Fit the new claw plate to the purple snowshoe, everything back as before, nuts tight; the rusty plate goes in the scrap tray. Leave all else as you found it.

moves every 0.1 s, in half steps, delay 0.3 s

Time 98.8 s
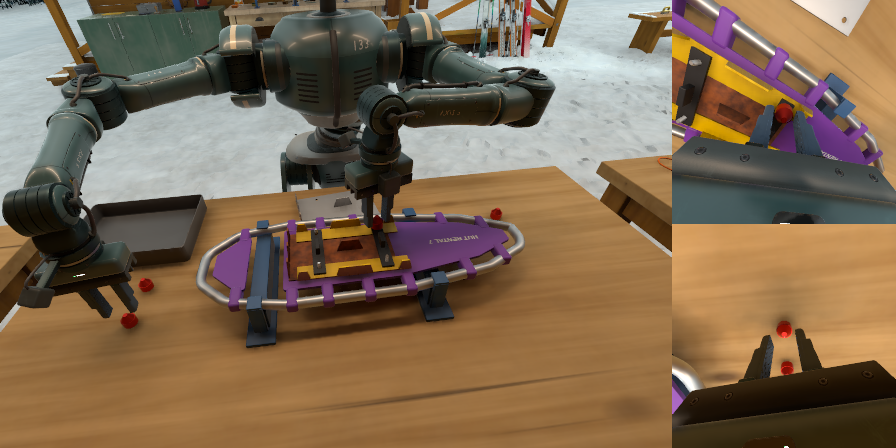C540 R400616334500600500403500476031e381551406 L514603371500600500594500533028e582557402

L500500500500616500500
L500500500500600500472
L500500500500518500500e502498501
L500500500500430500500
L500500500500390500500
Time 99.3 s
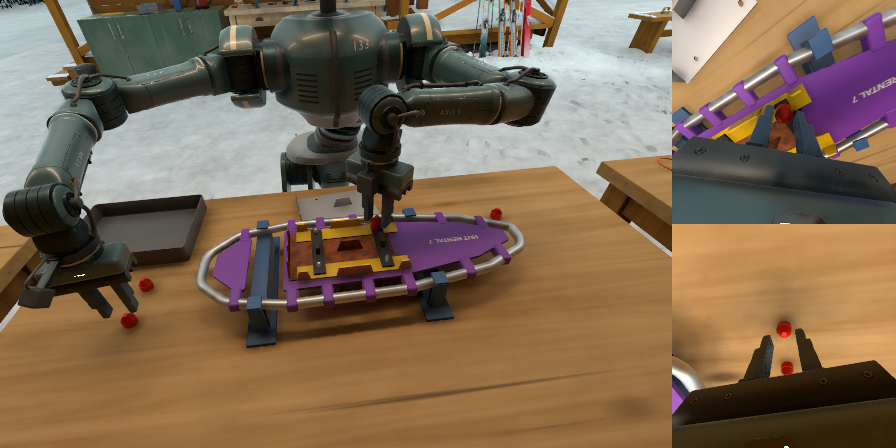C540 R400616334500600500403500476031e381551406 L514603371500600500579500438028e583556402

L500500500500382500500e502496501
L500500500500384500500
L500500500500384500500
L500500500500382500500
L500500500500382500500
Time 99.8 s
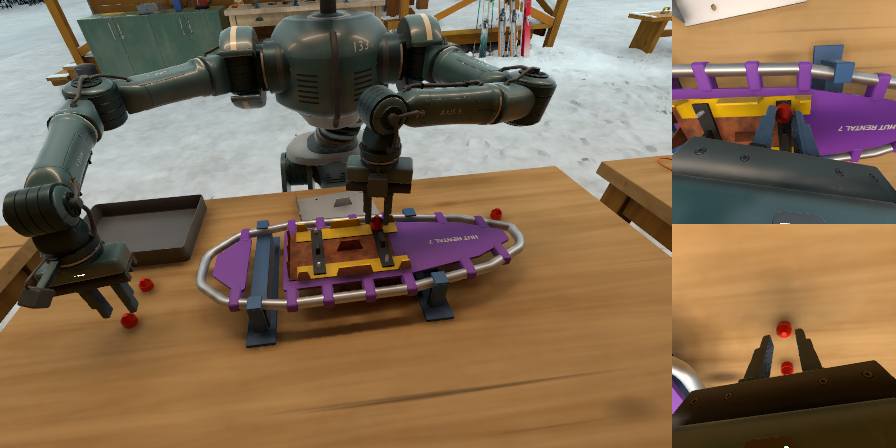C540 R400616334500600500403500476031e381551406 L514603371500600500600500496023e583556402

L500500500501382498500
L500500500501382498500e500500500
L500500500501384498500
L500500500501384498500
L500500500500382500500
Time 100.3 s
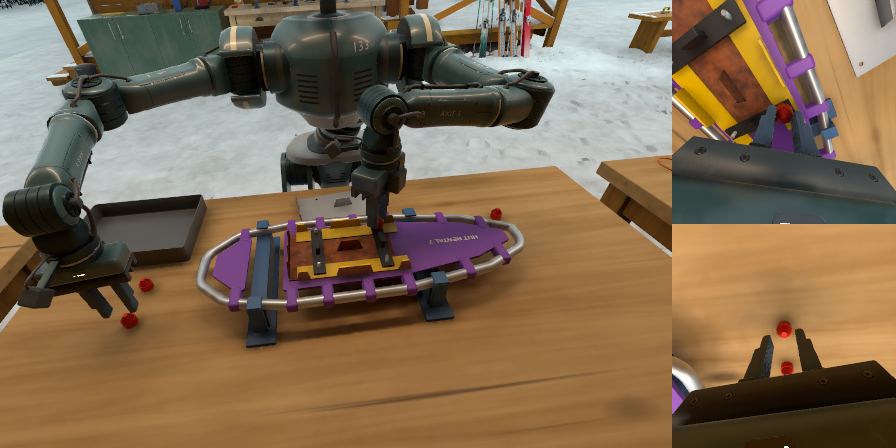C540 R400616334500600500403500476031e381551406 L514603371500600500546500589023e583558402

L500500500500382500500e500500500
L500500500500384500500
L500500500500382500500
L500500500500382500500
L500500500500382500500
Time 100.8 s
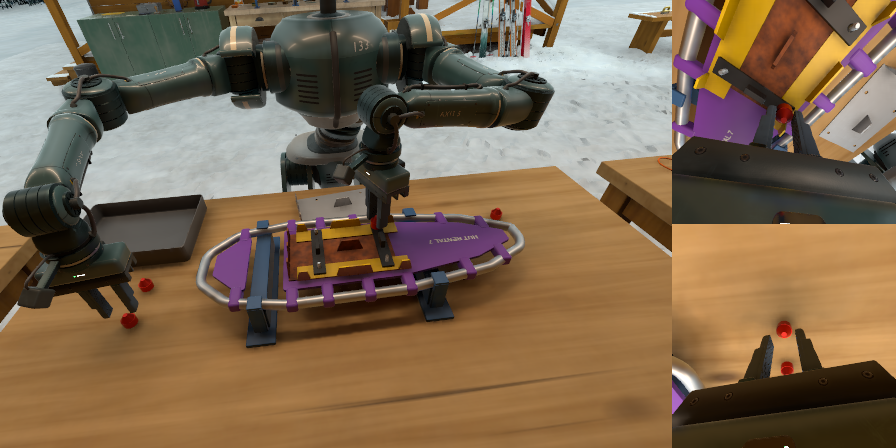C540 R400616334500600500403500476031e381551406 L514603371500600500441500580023e582558402

L500500500501384498500e500500500
L500500500499384497500
L500500500498382499500
L500500500498382499500
L500500500500384500500e498502499
